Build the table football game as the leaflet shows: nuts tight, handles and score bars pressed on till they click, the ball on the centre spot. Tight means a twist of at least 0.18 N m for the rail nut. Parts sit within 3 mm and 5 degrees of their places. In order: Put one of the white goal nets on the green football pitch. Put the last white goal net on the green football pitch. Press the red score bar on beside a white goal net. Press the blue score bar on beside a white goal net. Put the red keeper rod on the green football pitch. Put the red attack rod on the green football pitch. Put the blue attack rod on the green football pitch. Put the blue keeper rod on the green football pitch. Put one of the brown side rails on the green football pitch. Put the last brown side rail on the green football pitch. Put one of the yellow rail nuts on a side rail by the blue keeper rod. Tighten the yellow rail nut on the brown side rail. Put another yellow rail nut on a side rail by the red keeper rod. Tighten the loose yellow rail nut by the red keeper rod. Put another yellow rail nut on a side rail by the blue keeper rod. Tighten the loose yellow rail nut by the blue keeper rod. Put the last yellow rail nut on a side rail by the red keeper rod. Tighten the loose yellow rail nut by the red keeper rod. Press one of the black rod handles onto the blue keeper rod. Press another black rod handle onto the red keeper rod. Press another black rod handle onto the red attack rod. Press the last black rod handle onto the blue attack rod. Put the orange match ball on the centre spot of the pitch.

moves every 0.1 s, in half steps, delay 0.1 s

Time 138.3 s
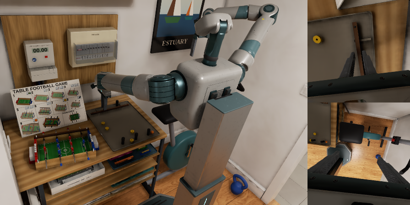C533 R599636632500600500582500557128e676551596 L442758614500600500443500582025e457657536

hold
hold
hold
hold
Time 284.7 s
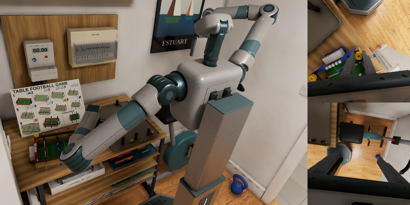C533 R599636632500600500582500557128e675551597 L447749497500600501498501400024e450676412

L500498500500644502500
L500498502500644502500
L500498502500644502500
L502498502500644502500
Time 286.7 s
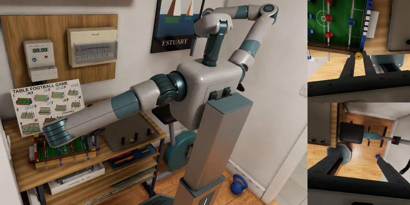C533 R599636632500600500582500557128e675552597 L447750498500600500582500558024e433652419

L504496499502540500500
hold
hold
hold
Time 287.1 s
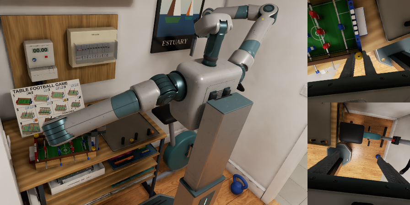C533 R599636632500600500582500557128e675552597 L447750498500600501594500535024e433651419

L504496499500500500500
hold
L504496499500500500514
L504496499500500500511
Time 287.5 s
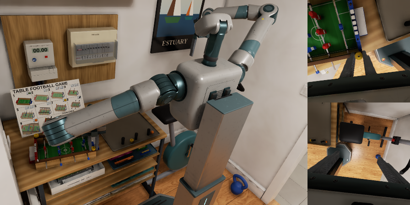C533 R599636632500600500582500557128e675552597 L447750498500600501594500535024e433651419

hold
hold
L500500498500496500500
L500500498500464500500
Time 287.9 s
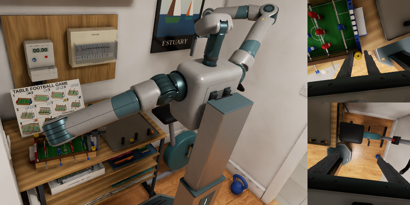C533 R599636632500600500582500557128e675552597 L447749498500600501594500535035e433651419

L502498498500420500500
L502498498500382500500
L502498500500364500500
L502498500500358500500
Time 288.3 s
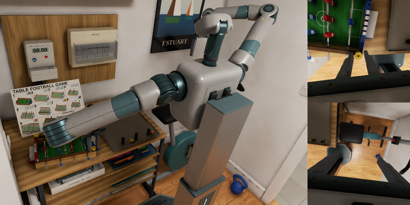C533 R599636632500600500582500557128e675552597 L447749498500600501569500572035e433652419

L502498500500356500500
L502498498500356500500
L502498498502356500500
L502498498502356500500
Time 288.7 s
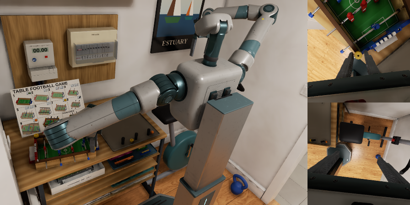C533 R599636632500600500582500557128e675552597 L447749498500600500495500600035e434654418

L502498498500356498500
L500498500500358498500e515528494
L500500500500358498500
L502500498500356500500
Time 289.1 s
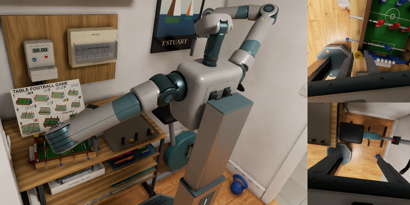C533 R599636632500600500582500557128e675552597 L447749498500600501424500565035e436657417

L502500498500356500500
L502498498500356500500
L500498500500356500500
L502498498500356498500
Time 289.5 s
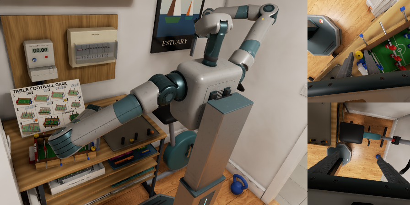C533 R599636632500600500582500557128e675551597 L447749498500600501401500490035e439661415

L502500500500356498500
L502498498500356500500
L502498498500356500500
L502498498500356500500
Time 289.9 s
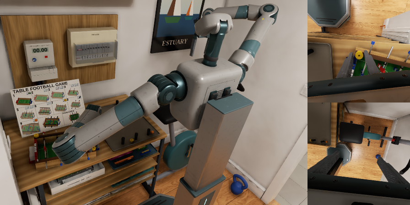C533 R599636632500600500582500557128e675551597 L447749498500600501440500420035e443667414

L502498498500356500500e543560493
L500500500500356500500
L502500498500358500500
L502500498500358500500
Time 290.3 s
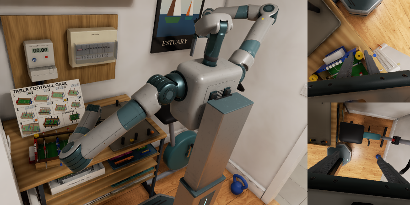C533 R599636632500600500582500557128e675551597 L447749498500600501517501401035e449675412

L502498498500360500500
L502500498500392500500
L502500498500436500500
hold
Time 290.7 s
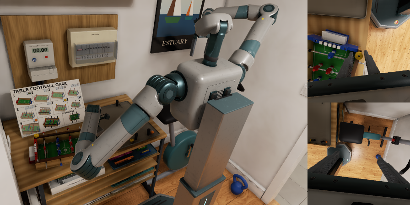C533 R599636632500600500582500557128e675551597 L447749498500600501577500437035e459687413

hold
hold
L500500498500500500465
hold
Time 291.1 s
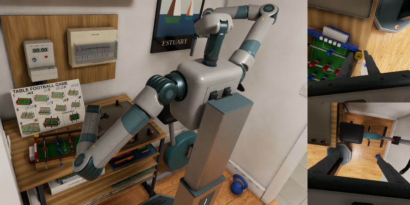C533 R599636632500600500582500557128e675551597 L447750498500600501581500442035e460689413

hold
hold
L502498498500504500500
L502498498500538502500
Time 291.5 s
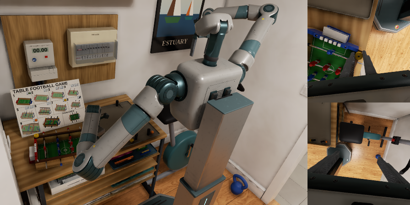C533 R599636632500600500582500557128e675551597 L447750498500600501581500442025e460689413

L502498500500582502500
L502498500500618502500
L502498500500634502500
L500498500500640502500
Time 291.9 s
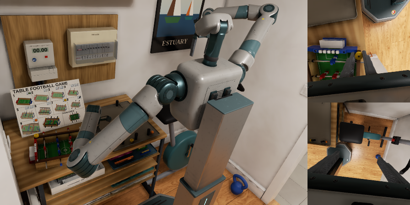C533 R599636632500600500582500557128e675551597 L447750498500600500548501412025e456683413

L500498500500642500500
L500498500500644500500
L500498500500644502500
L500498500500644502500
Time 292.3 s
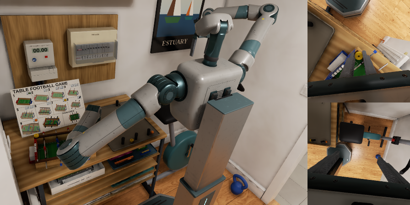C533 R599636632500600500582500557128e675551597 L447750497500600500470500405025e447672413

L500498502500644502500
L500498502500644502500
L500498502500644502500
L502498502500642502500
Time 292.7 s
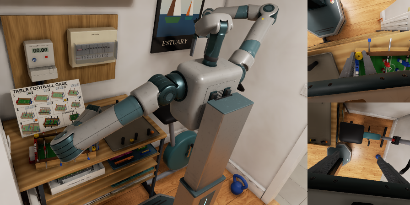C533 R599636632500600500582500557128e675551597 L447750497500600500415500448025e441664414

L502498502500642502500
L502498502502644502500
L503498504502644502500
L503498504502644502500
